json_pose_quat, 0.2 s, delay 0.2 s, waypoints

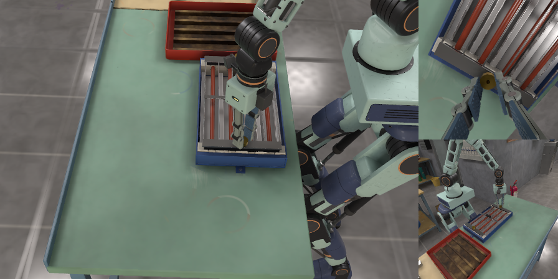R 376 208 80, 0 1 -100, -67 -74 0, 24. Base. Camera 477 982 941, -2 -66 -75, -100 -2 4
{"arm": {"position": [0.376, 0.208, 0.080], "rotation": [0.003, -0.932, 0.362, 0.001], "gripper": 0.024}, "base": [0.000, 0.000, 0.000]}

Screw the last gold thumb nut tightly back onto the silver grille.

{"arm": {"position": [0.377, 0.208, 0.078], "rotation": [0.001, -0.678, 0.735, 0.001], "gripper": 0.013}}
